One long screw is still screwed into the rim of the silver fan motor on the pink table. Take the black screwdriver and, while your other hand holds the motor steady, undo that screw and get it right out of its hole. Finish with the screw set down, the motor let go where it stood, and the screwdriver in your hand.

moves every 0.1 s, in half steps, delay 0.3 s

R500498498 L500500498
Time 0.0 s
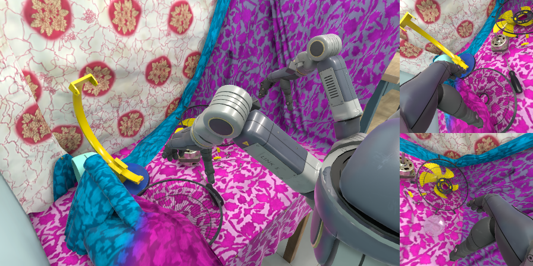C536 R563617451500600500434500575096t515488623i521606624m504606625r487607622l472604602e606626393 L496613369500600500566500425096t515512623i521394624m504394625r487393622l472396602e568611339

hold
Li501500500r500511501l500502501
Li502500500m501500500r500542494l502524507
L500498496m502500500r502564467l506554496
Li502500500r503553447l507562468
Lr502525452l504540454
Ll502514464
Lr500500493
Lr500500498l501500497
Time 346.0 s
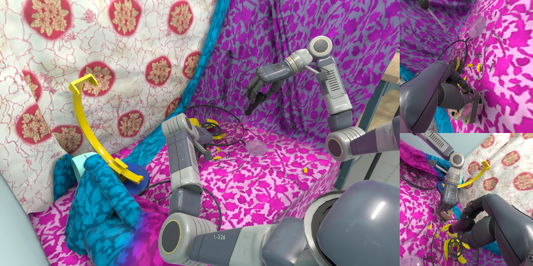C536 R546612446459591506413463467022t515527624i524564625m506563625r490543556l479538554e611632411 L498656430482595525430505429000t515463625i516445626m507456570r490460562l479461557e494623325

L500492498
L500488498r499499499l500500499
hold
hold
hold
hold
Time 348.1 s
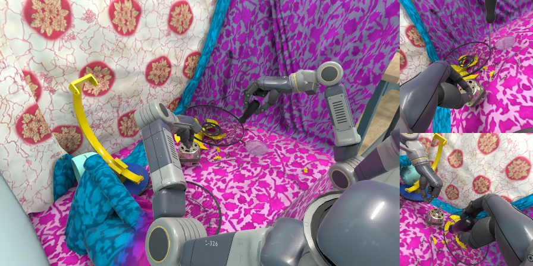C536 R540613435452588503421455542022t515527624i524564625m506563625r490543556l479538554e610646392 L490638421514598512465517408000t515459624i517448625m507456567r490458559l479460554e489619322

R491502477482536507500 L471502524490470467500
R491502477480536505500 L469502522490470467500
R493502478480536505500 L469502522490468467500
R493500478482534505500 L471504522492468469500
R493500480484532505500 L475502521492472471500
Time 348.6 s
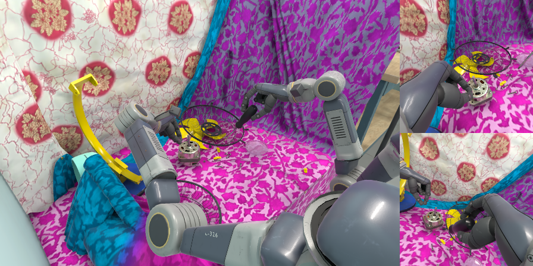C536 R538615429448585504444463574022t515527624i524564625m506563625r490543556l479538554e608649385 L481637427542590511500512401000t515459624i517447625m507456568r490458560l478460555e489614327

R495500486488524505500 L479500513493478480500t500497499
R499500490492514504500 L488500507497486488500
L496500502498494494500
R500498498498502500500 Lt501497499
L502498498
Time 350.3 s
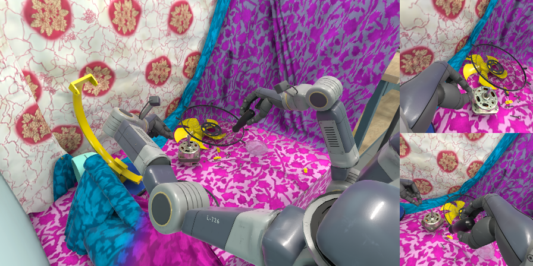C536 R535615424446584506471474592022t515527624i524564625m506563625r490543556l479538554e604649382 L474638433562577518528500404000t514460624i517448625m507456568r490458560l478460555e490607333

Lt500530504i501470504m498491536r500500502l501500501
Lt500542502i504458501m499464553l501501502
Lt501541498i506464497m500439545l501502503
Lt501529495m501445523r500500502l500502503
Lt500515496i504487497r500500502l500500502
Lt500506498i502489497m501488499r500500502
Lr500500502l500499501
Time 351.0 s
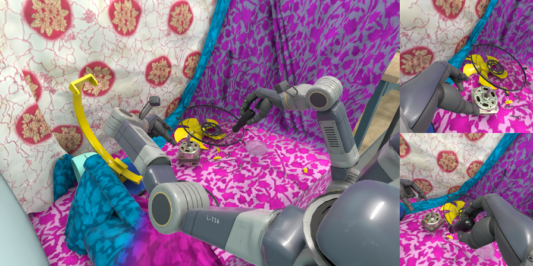C536 R535615424446584506471474592022t515527624i524564625m506563625r490543556l479538554e604649382 L474638433562577518528500404064t515498627i520410628m505427621r490459562l479461557e490607333

hold
Lr500501501
Lr500501501
hold
L504500498t500495501i500503501m500504500
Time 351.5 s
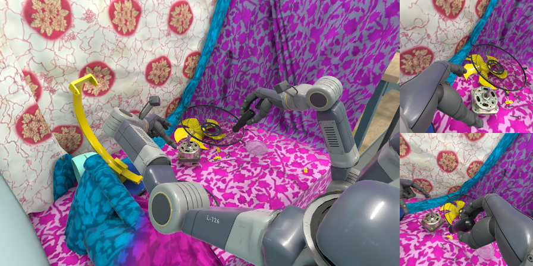C536 R535615424446584506471474592022t515527624i524564625m506563625r490543556l479538554e604649382 L474638433562577518528500404096t515512623i524394624m506394625r490459566l478461559e490607333

R496500500 L508504498t500492502i500502500m500502500
R490502499 L512510501t500490503i500503501m500503501r500500497l501500498
R480506501 L520522503t500498501m500501500r500500501l501500500
R470510504 L530530506t500502500i500502501m500503500r500500501
R466510504 L534536506
R466510502 L532534506i500501500l500500501
R474508503 L524526503i500499499
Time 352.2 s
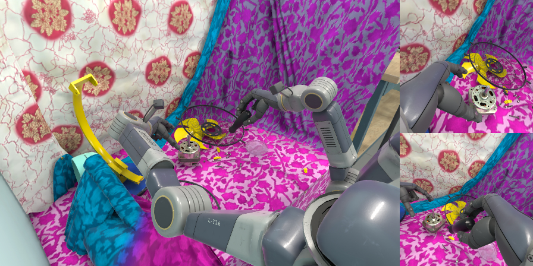C536 R532616425446584506471475592022t515527624i524564625m506563625r490543556l479538554e603649382 L477642434562577518528500404092t515504625i524397625m506397626r490460565l479461558e491609333

R484504501 L516516503i500497499
R494502500 L510506501i500496499
L504500498
hold
hold
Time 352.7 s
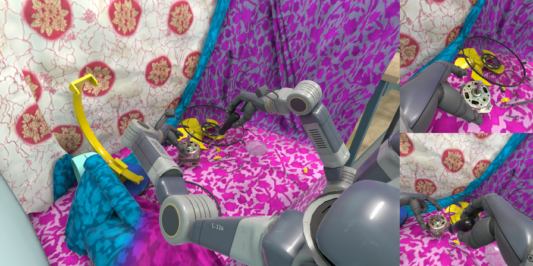C536 R524619426446584506471475592022t515527624i524564625m506563625r490543556l479538554e601648382 L483649436562577518528500404093t515507624i523400626m506399625r490460566l479461560e494615333

R496502496500504500500 L504500498
R492506494500508500500 L508504500
R487514489502514500500 L512512503
R479520487502518500500 L516516503
R477522487500520500500 L518516503
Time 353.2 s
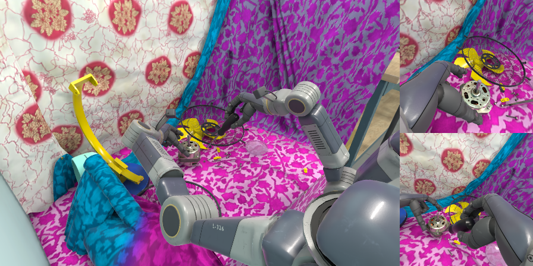C536 R524620425446584507473475593022t515527624i524564625m506563625r490543556l479538554e601648381 L484650436562577518528500404094t515507624i523397625m506399625r490460566l479461560e495616333

R479520487500520500500 L516516503
R485516489500516500500 L512512501
R490510491500510500500 L508508500
R494504496
R500500498500502500500
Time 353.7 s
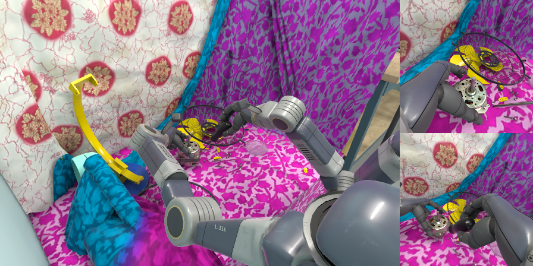C536 R518625423448584517489474596022t515527624i524564625m506563625r490543556l479538554e599649378 L487655437562577518528500404094t515507624i523397625m506399625r490460566l479461560e497618333

hold
hold
Lt500497500i500503500m500504500
Lt500496500i500504500m500505500
Lt500496500i500504500m500505500
Lt500496500i500504500m500505500
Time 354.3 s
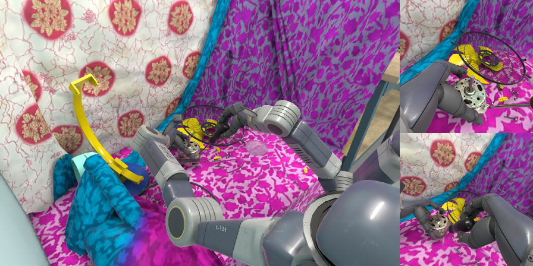C536 R517626422449584519492474596022t515527624i524564625m506563625r490543556l479538554e598649378 L488655437562577518528500404094t515507624i523397625m506399625r490460566l479461560e497618333

Lt500496500i500505500m500505500
Lt500496500m500505500
Lt500497500i500504500m500505500
Lt500497500i500504500m500505500
Lt500497500i500504500m500505500
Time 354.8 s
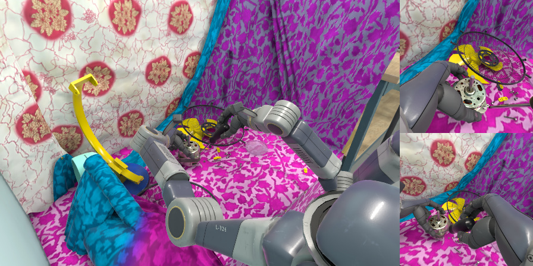C536 R517626422449584518492474596022t515527624i524564625m506563625r490543556l479538554e598649378 L488655437562577518528500404081t515501625i523404626m506406625r490460566l479461560e497618333

Lt500497500i500504500m500499500
Lt500501500i500504500m500499500
Lt500501500i501500500m500501500
Lt500485500i500507500m500509499r500500498l500500499
Lt501468497i499515500m500517498r500500497l500500497
Lt502457493i498522499m500522496l501500497
Lr500500497
Lt503457491i499522498m500523495r500500497l501499498
Ll500500498
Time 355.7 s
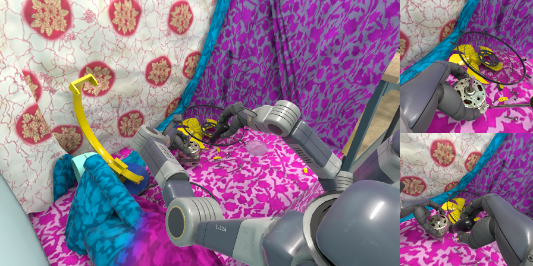C536 R517626422449584518492474596022t515527624i524564625m506563625r490543556l479538554e598649378 L488655437562577518528500404069t515495625i524411625m506411625r490460565l479461559e497618333

Lr500500497l500500498
Li498522498r500500497l500500498
R500498498498504502500
R500498500494510504500 Lr500499497l500499498
R502500500488518505500
R502500498484524507500
R500498498482528507500 Lr500499499l500499498
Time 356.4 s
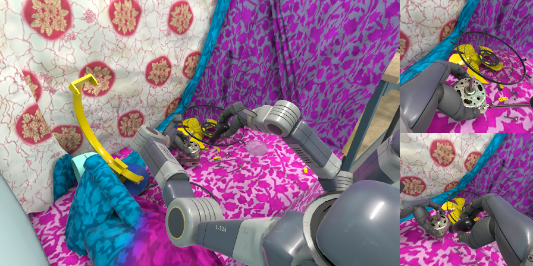C536 R517626422449584519494475597022t515527624i524564625m506563625r490543556l479538554e598648378 L488655437562577518528500404068t516495625i524412626m507411625r490460559l479460554e497618333

R500498500482528507500
R500500500482528507500
R502500498484526507500 Lr499499499
R502498498488520505500
R502498500492512502500
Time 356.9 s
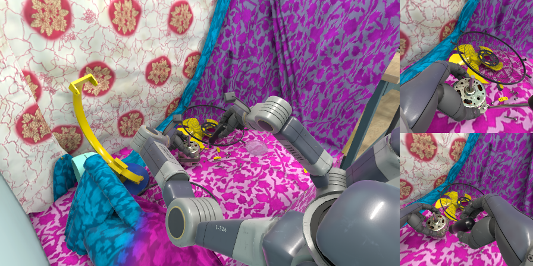C536 R517627422448583518517490598022t515527624i524564625m506563625r490543556l479538554e591645378 L488655437562577518528500404068t516495625i524412626m507411625r490458557l478459551e497618333

hold
hold
R500500500500500502500
R498500502
R500502502
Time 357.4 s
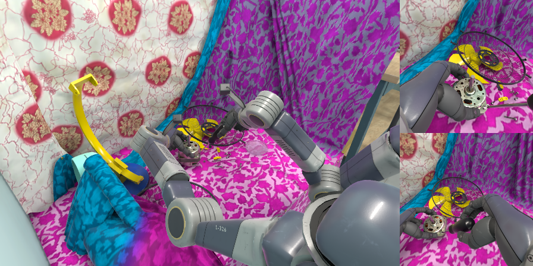C536 R517627423447583517532501595022t515527624i524564625m506563625r490543556l479538554e586643378 L488655437562577518528500404068t516495625i524412626m507411625r490458556l478459551e497618333

R502502502
R500500498
R498498494
R502498496
R504500502
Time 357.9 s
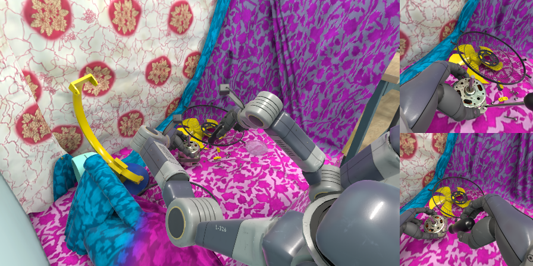C536 R516627423447583517532501595022t515527624i524564625m506563625r490543556l479538554e587643378 L488655437562577518528500404068t516495625i524412626m507411625r490458556l478459551e497618333

R502500500
R500498494
R502498498
R504498504
R502500500
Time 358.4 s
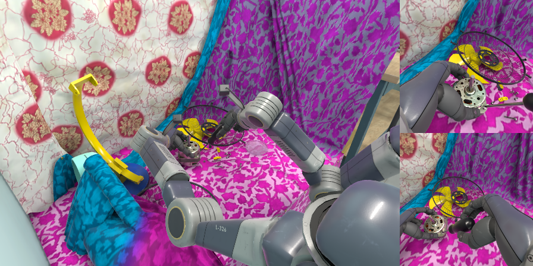C536 R516628423447583517532501595022t515527624i524564625m506563625r490543556l479538554e587643378 L488655437562577518528500404068t516495625i524412626m507411625r490458556l478459551e497618333

R500500494
R502498496
R504498502
R502498500
R500500494
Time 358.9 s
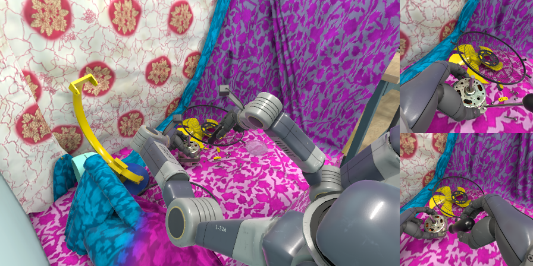C536 R516628423447583517532501595022t515527624i524564625m506563625r490543556l479538554e587643378 L488655437562577518528500404068t516495625i524412626m507411625r490458556l478459551e497618333

R502498498
R504498504
R502498500
R500500494
R500500496
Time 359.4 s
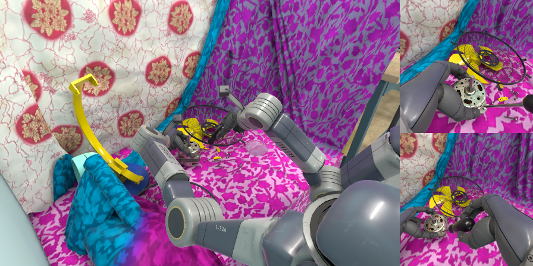C536 R516628423447583517532501595022t515527624i524564625m506563625r490543556l479538554e587643378 L488655437562577518528500404068t516495625i524412626m507411625r490458556l478459551e497618333

R504500502
R502498500
R500498494
R500498498
R504500504
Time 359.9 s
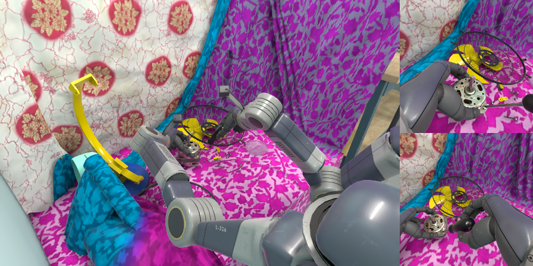C536 R516628423447583517532501595022t515527624i524564625m506563625r490543556l479538554e587643378 L488655437562577518528500404068t516495625i524412626m507411625r490458556l478459551e497618333

R504500502
R500498498500500498500
R488492501497500488500
R476484507491502477500
R473484509485510475500
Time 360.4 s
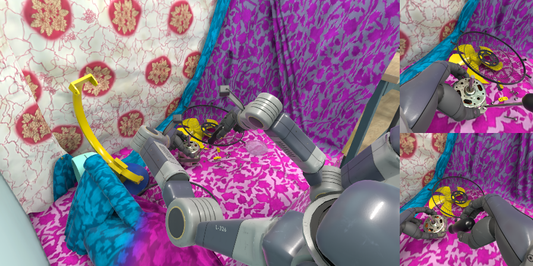C536 R516628423447583517532501595022t515527624i524564625m506563625r490543556l479538554e587643378 L488655437562577518528500404068t516495625i524412626m507411625r490458556l478459551e497618333

R473486509481518477500
R477488511481524481500
R481490509483528485500e433440472
R488494505484532491500e439448447
R492496498488528495500e455458449
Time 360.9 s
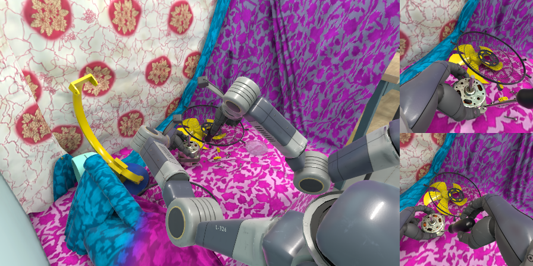C536 R511625425464592511540504592022t514527624i524564625m506563625r490543556l479538554e573631382 L488655437562577518528500404068t516495625i524412626m507411625r490458556l478459551e497618333

R498500498498500496500e480488459
R500500500508470496500e505518474
R500500502512458495500
R498500502512456493500
R496498502510456493500
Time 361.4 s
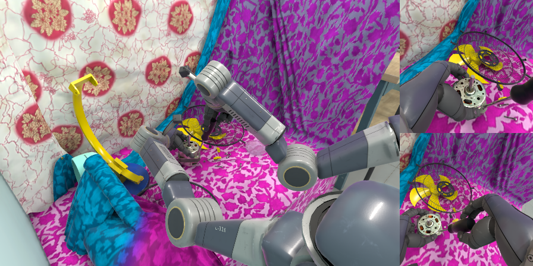C536 R508624426474596506557510582022t514527624i524564625m506564625r490543556l479538554e560620372 L488655437562577518528500404068t516495625i524412626m507411625r490458556l478459551e497618333

R496498502508456492500
R496498502508456492500
R494498502507462490500
R482496507497490486500
R467494512489520481500
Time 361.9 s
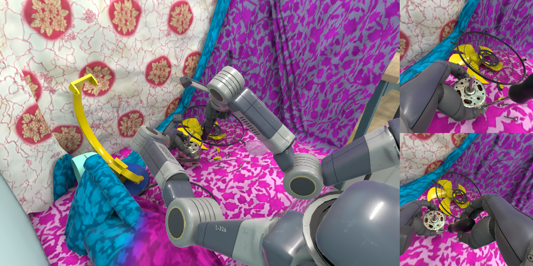C536 R507623427478597505520499598022t515527624i524564625m506564625r490543556l479538554e565627372 L488655437562577518528500404068t516495625i524412626m507411625r490458556l478459551e497618333

R463496514487528477500
R463498512489526477500
R473498511491526483500
R490500505496524492500
R506500498500520502500
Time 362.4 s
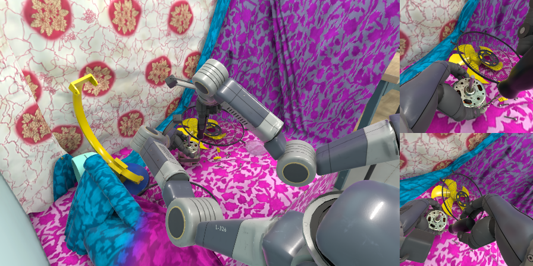C536 R500622429493600500516501599022t515527624i524564625m506563625r490543556l479538554e559616376 L488655437562577518528500404068t516495625i524412626m507411625r490458556l478459551e497618333

R521500491503518512500
R529500490505520516500
R529500490505524514500
R521500491501526510500
R510500495500526506500
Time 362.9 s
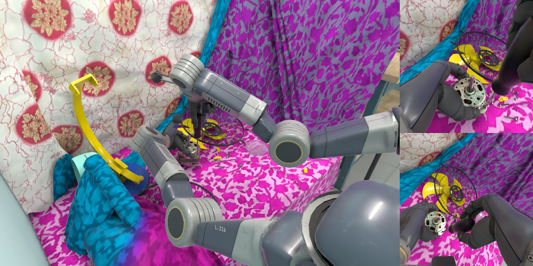C536 R498622430496600498537504593022t514527624i524564625m506563625r490543556l479538554e555606377 L488655437562577518528500404068t516495625i524412626m507411625r490458556l478459551e497618333

hold
R500500500500484496500
R494500504500460492500
R488498507501450488500
R482500507499462488500
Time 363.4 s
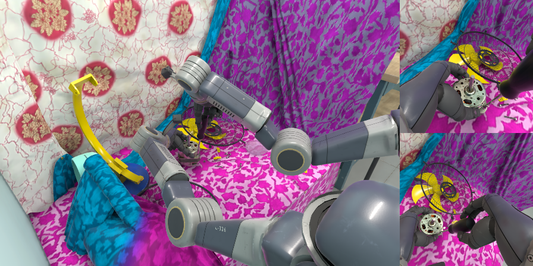C536 R502623428488599501555506583022t514527624i524564625m506563625r490543556l479538554e555609375 L488655437562577518528500404068t516495625i524412626m507411625r490458556l478459551e497618333

R480500507495494488500
R484500505495514490500
R494500502
hold
hold
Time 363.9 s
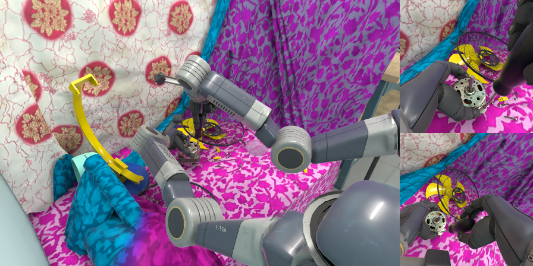C536 R498622430498600497529503596022t515527624i524564625m506563625r490543556l479538554e555606377 L488655437562577518528500404068t515495625i524412626m507411625r490458556l478459551e497618333

R502500500500490500500
R502500500500480500500
R502500498502468500500
R502500498502458500500
R502500498500448500500
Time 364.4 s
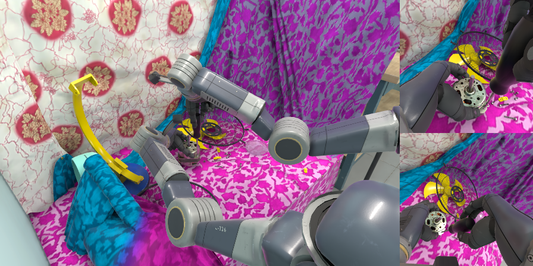C536 R497622430501600496531504595022t515527624i524564625m506563625r490543556l479538554e554603378 L488655437562577518528500404068t515495625i524412626m507411625r490458556l478459551e497618333

R502500500500438500500 Lt504458492m499523496r500499500
R502500500500420500500
R502502498498402502500
R502502498498396502500
R502500498500396500500
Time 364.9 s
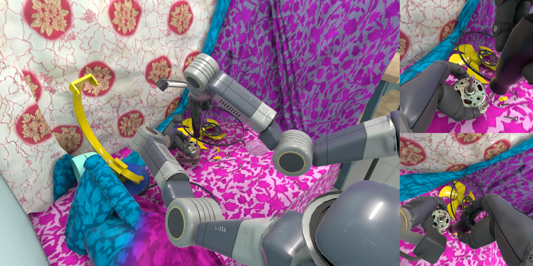C536 R497622430502600497488503599022t515527624i524564625m506563625r490543556l479538554e559614378 L488655437562577518528500404068t516495625i524412626m506411625r490458556l478459551e497618333

R502500498500394500500
R502500496500394502500
R502500496500396502500
R502500498498396500500
R504500498498394500500
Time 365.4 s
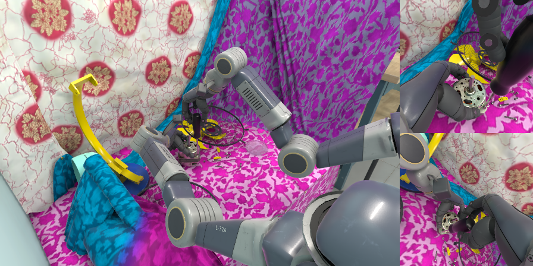C536 R496622430504600500411504546022t515527624i524564625m506563625r490543556l479538554e565620385 L488655437562577518528500404068t516495625i524412626m506411625r490457556l478459551e497618333

R504500496500398500500
R506500494500412502500
R508500494498432502500
R506500496500464500500
R504500496500490500500
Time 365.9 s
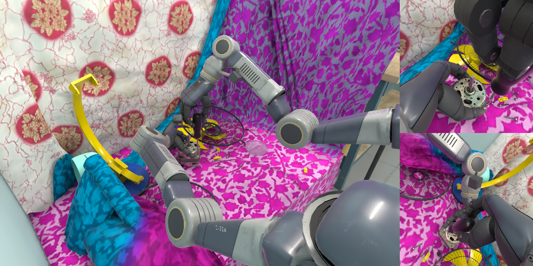C536 R496622430503600503413504450022t515527624i524564625m506563625r490543556l479538554e565605398 L488655437562577518528500404068t516495625i524412626m506411625r490457556l478459551e497619333

hold
R502500498500500500500
hold
hold
R500500500500506500500
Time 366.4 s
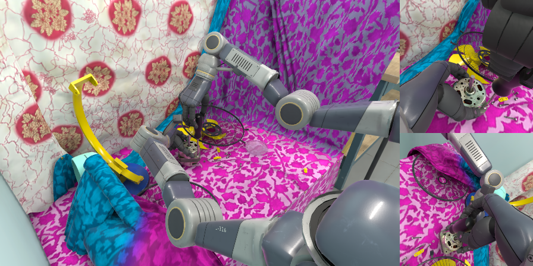C536 R497622429501600503433503426022t515527624i524564625m506563625r490543556l479538554e565596402 L488655437562577518528500404068t516495625i524412626m506411625r490457556l478459551e497619333

R498500504500510500500
R496500504500512500500
R496500504500510500500
R500500500500506500500
R502500500
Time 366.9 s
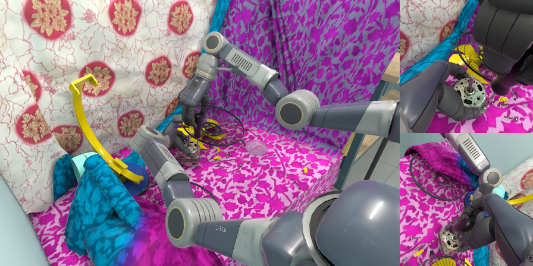C536 R497622430502600503431503428022t515527624i524564625m506563625r490543556l479538554e565596402 L488655437562577518528500404068t516495625i524412626m506411625r490457556l478459551e497619333

R502500498
hold
R504500496502498502500
R513500491506492506500
R521500483508484508500 Lt502457492
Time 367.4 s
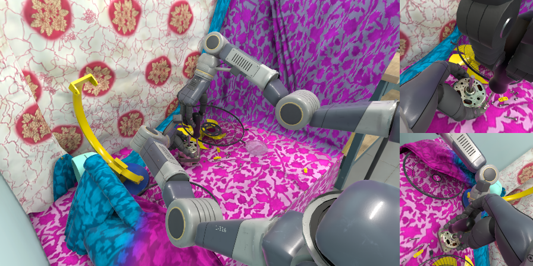C536 R496622430502600502427503432022t515527624i524564625m506563625r490543556l479538554e565596402 L488655437562577518528500404068t516495625i524412626m506411625r490457556l478459551e497619333

R523502481510472509500
R521502483512460509500
R517502487512452507500
R515502489512448505500
R512502493510450503500
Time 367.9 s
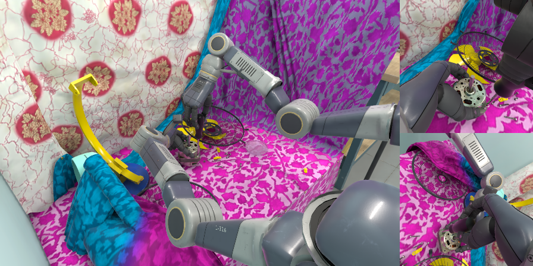C536 R499622428496600508436503423022t515527624i524564625m506563625r490543556l479538554e565602401 L488655437562577518528500404068t516495625i524412626m506411625r490457556l478459551e497619333

R508502494508456498500
R506500496504474498500
R504498494
R504496496
R504492496
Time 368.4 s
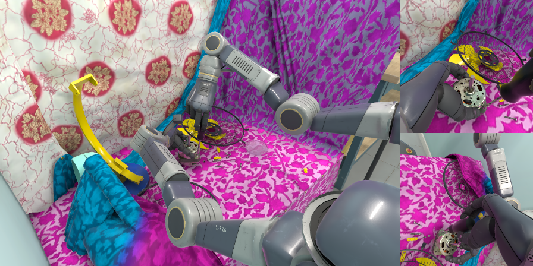C536 R501623426487598514477510403022t515527624i524564625m506563625r490543556l479538554e565598402 L488655437562577518528500404068t515495625i524412626m506411626r490457556l478459551e497618333

R506490494
R506488492
hold
hold
hold
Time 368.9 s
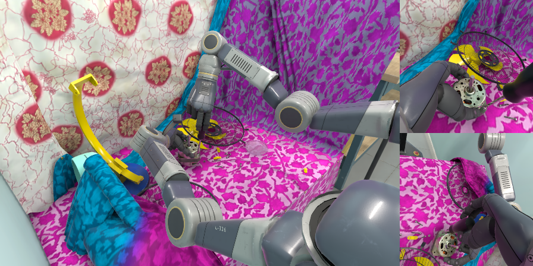C536 R502622425486598514480511403022t515527624i524564625m506563625r490543556l479538554e565597402 L488655437562577518528500404068t515495625i524412626m506411626r490457556l478459551e497618333

hold
hold
R504504498
R504508498
R502508498
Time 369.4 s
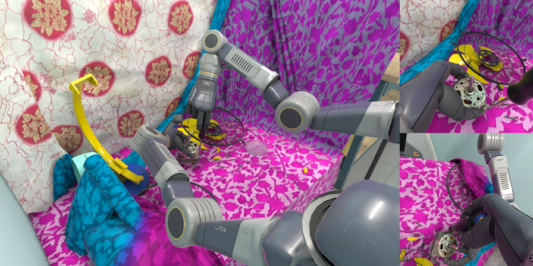C536 R502621425487598513480511403022t515527624i524564625m506563625r490543556l479538554e564597402 L488655437562577518528500404068t515495625i524412626m506411626r490457556l478459551e497618333

R500506500
R500502502
R498498502
hold
hold
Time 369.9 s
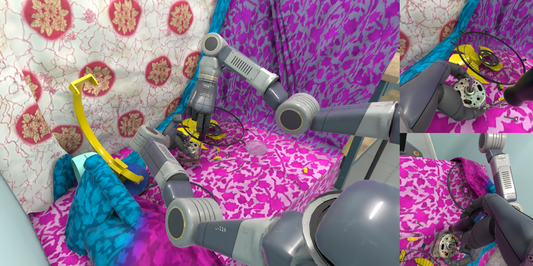C536 R502623425487598513480511403022t515527624i524564625m506563625r490543556l479538554e565599402 L488655437562577518528500404068t515495625i524412626m506411626r490457556l478459551e497618333

R502500498
hold
R504498498
R504496496
R504494496
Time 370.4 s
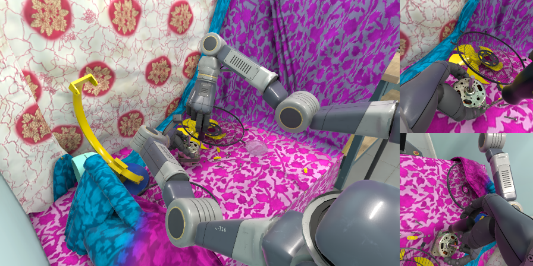C536 R502623426487598513480511403022t515527624i524564625m506563625r490543556l479538554e565597402 L488655437562577518528500404068t515495625i524412626m506411626r490457556l478459551e497618333

R504490496
R504486496500504500500
R506488494498528504500e501530488
R508494494493556510500e505566476
R508498494491578514500
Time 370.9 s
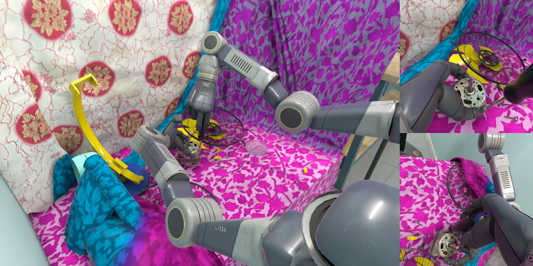C536 R502622425487598514480511403022t515527624i524564625m506563625r490543556l479538554e565597402 L488655437562577518528500404068t515495625i524412626m506411626r490457556l478459551e497618333

R508496494491590516500
R510496493489598519500
R512496493487602521500
R514498493485604525500
R517498491482604527500e526570419
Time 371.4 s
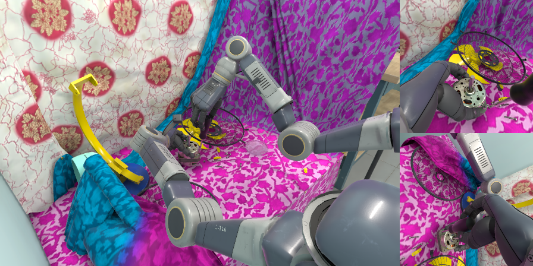C536 R503621424485598516424499435022t515527624i524564625m506563625r490543556l479538554e567615394 L488655437562577518528500404068t515495625i524412626m506411626r490457556l478459551e497618333

R519500491480604529500e529560417
R519502491480602531500e532550422
R519504491478600533500
R519506491476600535500
R519508491472600537500
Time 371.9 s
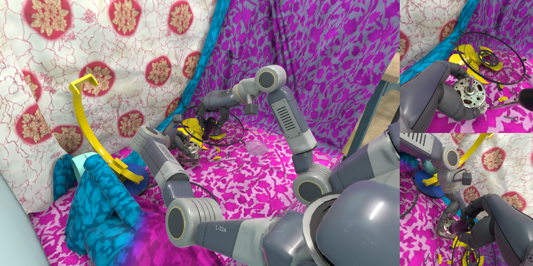C536 R507621423478596518409473530022t515527624i524564625m506563625r490543556l479538554e575636373 L488655437562577518528500404068t515495625i524412626m506411626r490457556l478459551e497618333

R519510491470598540500
R521516491466596542500
R523516491464594544500
R519514491466580538500 Lt504457491
R514514493470562530500
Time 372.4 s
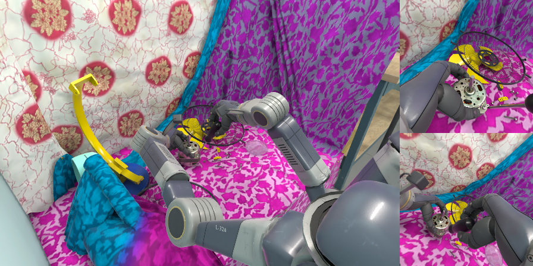C536 R512624421462590521485471594022t515527624i524564625m506563625r490543556l479538554e581643356 L488655437562577518528500404068t515495625i524412626m506411626r490457556l478459551e497618333

R508508494481538519500
R504502496
hold
R502498500500500500500
hold
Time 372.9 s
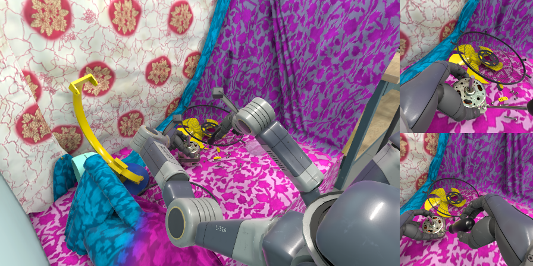C536 R515627419450583526544499590022t515527624i524564625m506563625r490543556l479538554e576639350 L488655437562577518528500404068t516495625i524412626m506411626r490457556l478459551e497618333

hold
R498498500
R496500500
R498500502
R502502504
R502502500
